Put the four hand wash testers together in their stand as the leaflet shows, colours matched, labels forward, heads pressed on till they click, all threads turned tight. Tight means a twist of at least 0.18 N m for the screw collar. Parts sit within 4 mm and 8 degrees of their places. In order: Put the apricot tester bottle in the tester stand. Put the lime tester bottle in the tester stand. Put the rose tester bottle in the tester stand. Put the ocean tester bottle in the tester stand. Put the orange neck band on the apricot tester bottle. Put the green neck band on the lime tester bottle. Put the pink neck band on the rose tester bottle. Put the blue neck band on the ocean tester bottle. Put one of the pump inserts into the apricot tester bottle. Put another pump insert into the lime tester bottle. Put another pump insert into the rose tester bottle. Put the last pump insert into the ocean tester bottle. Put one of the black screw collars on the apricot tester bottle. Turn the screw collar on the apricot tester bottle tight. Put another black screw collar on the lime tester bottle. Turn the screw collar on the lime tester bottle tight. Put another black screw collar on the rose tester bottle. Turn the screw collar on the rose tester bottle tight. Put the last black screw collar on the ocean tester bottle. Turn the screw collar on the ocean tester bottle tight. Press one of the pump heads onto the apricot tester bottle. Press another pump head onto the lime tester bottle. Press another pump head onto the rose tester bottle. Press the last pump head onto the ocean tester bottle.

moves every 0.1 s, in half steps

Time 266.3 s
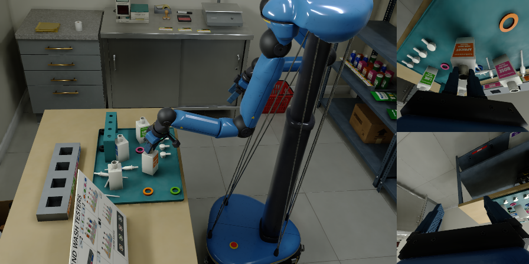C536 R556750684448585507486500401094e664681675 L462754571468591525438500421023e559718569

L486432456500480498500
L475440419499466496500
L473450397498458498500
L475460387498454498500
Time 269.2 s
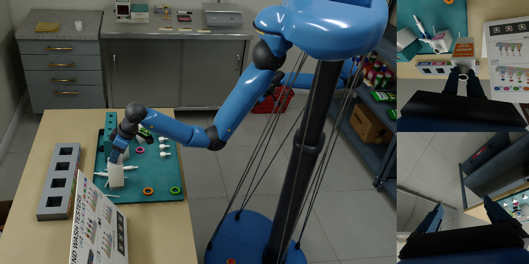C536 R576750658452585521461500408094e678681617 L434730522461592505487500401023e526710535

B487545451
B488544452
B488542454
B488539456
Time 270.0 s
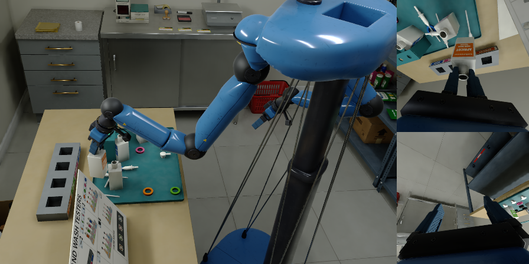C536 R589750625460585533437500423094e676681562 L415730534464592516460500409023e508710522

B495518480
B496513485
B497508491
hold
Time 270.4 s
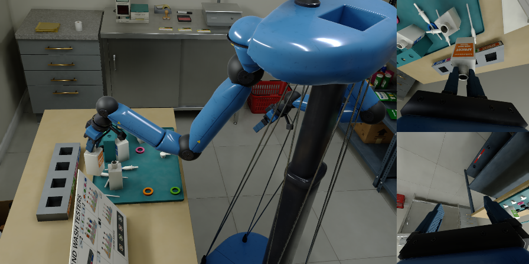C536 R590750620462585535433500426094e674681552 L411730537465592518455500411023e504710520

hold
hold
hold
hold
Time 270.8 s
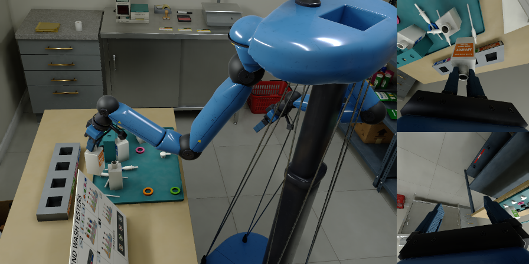C536 R590750620461585535433500426094e674681552 L412730537465592517455500411023e504710520

hold
R500502498 L500502498
R500514500e500514500 L500514500e500514500
R500530502e498532498 L502530502e500532500
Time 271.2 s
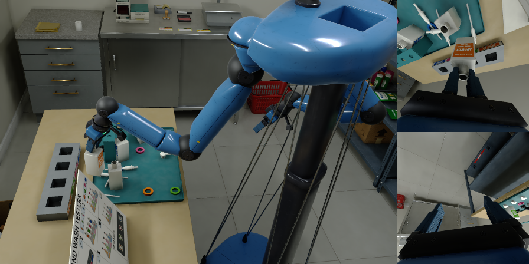C536 R590751620461585535433500426094e674682552 L411731537465592518455500411023e504711520

R500538502e500540498 L502538502e500542500
R500536500e502538500 L500534500e498540500
R500526500e502528500 L498526500e498528500
hold
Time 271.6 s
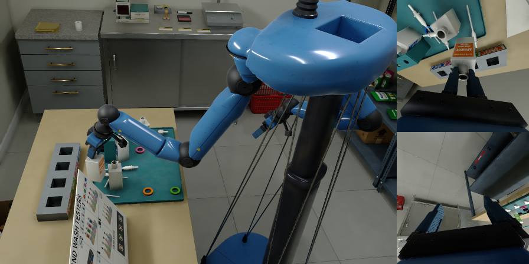C536 R590759620461585535433500426094e674690552 L412739537465592517455500411023e504720520

R502502500
hold
hold
R500500500
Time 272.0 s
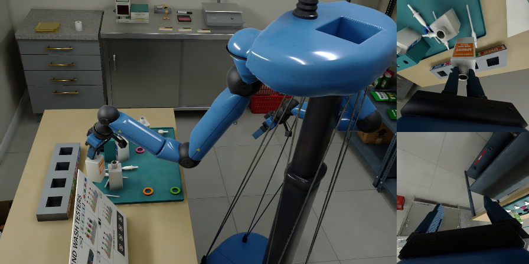C536 R590759620461585535433500426094e674690551 L412739537465592518455500411023e504719520

L495502497500498500500
L473504485500494500500
L445506469502488500500
L425508459502482502500
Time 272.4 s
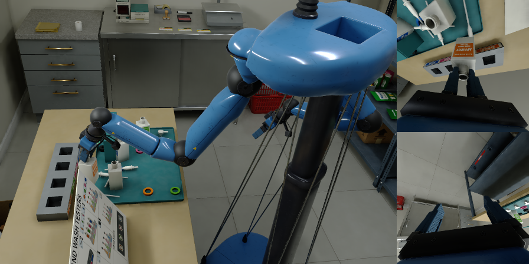C536 R590759620461585535433500426094e673690551 L403741533464592516461501408023e500717519

L414510453500480502500
L410508444498478502500
R500500500 L414504441500478502500
L426504441500478502500
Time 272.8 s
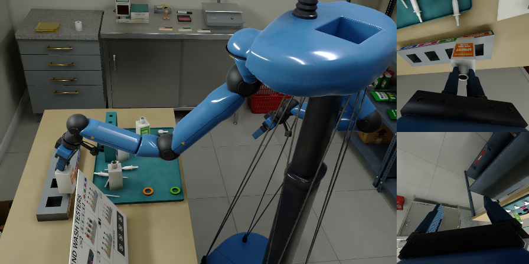C536 R590759620461585535433500426094e674690551 L384743520462592510477501403023e486708516

L439506446498482502500
L455512457498486502500
L470518469498490502500
L485520485
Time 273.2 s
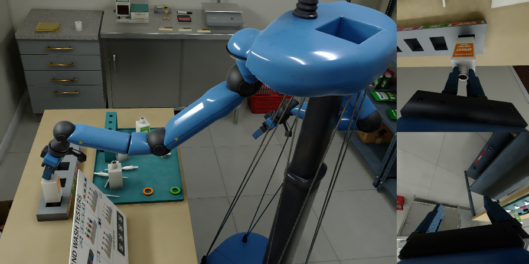C536 R590759620461585535433500426094e674690551 L375746512460591506486500401023e478701513

L497518496
L500510500
L500504500
hold
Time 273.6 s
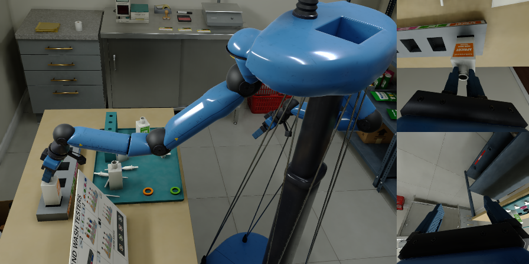C536 R590760620461585535433500426094e674690551 L375749512460591505486500401023e478701513

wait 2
L502502502
L502504502
L500506502
L500510500
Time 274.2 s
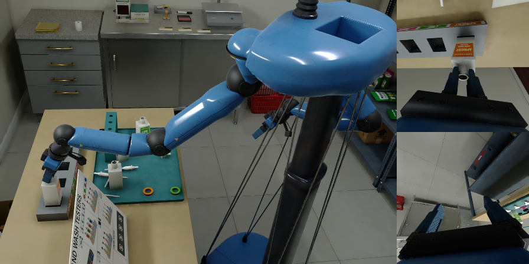C536 R590760620461585535433500426094e674690551 L375750512460591505486500401023e478701513

L500510500
L502510500
L502510500
L500510500
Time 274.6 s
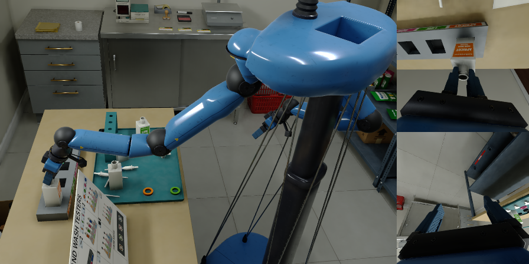C536 R590760620461585535433500426094e674690551 L375752512460591505486500401023e479701513

L500510500
L500508500
L500510500
L500510500
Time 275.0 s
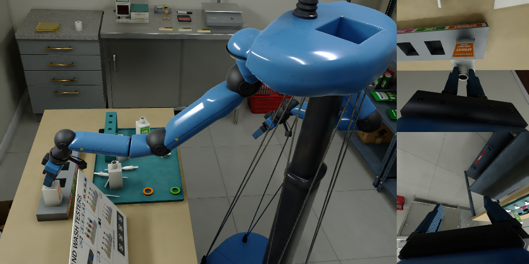C536 R590760620461585535433500426094e674690551 L375754512460591505486500401023e478701513

L500510500
L502510500
L500508500
L500508500
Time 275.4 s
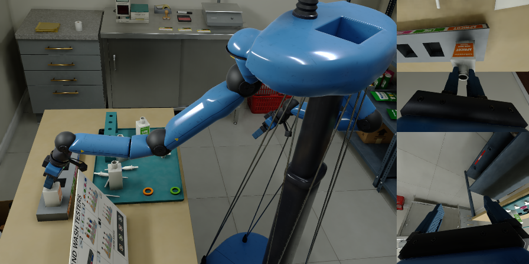C536 R590760620461585535433500426094e674690551 L375757512460591505486500401023e478701513

L500506500
hold
hold
L500502500
L500502500500500500514
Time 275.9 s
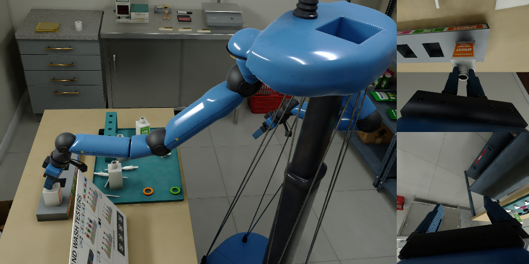C536 R590760620461585535433500426094e674690551 L375758512459591506486500401023e478701513

hold
hold
hold
hold
hold
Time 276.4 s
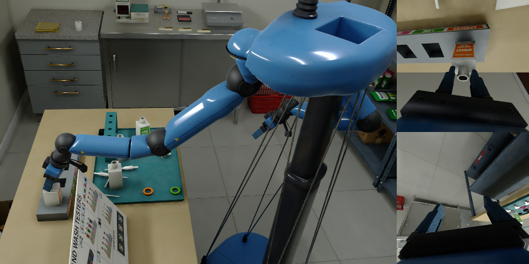C536 R590760620461585535433500426094e674690551 L375758512459591505486500401037e478701513

hold
L500498500500500500508
L500486500
L500474502
L501472506
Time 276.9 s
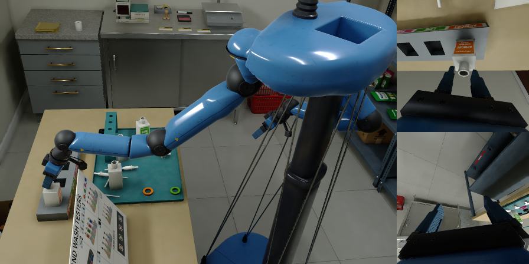C536 R590759620461585535433500426094e674690551 L375754512459591505486500401044e479701513

L502476512500502500500
L502482520500506500500
L503488526502506500500
L504490530502506500500
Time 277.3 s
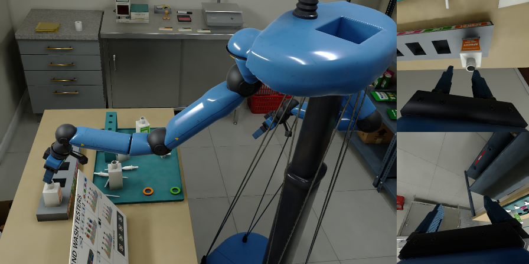C536 R590760620461585535433500426094e674690551 L375751517460591508483501401045e479702515

L504494532500508500500
L504494532500508500500
L506494531500508500500
L507494537500508500500
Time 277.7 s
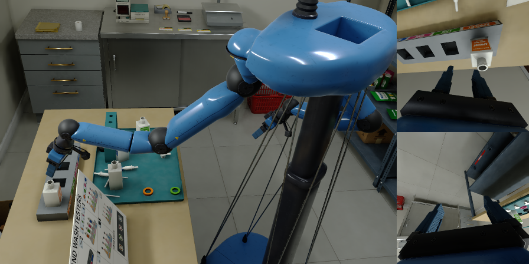C536 R590760620461585535433500426094e674690551 L376750523460591510477500403045e479702517

L509494549500510500500
L515492568500516500500
L522490587500522500500
L530490604500524498500
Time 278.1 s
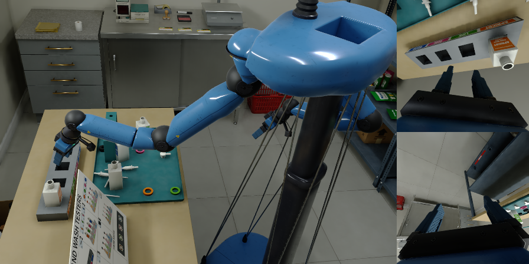C536 R590759620461585535433500426094e674690551 L380748538462591514466500406045e481704523

L538490615500528498500
L544490616500530500500
L550492615502530500500
L554494612502530500500
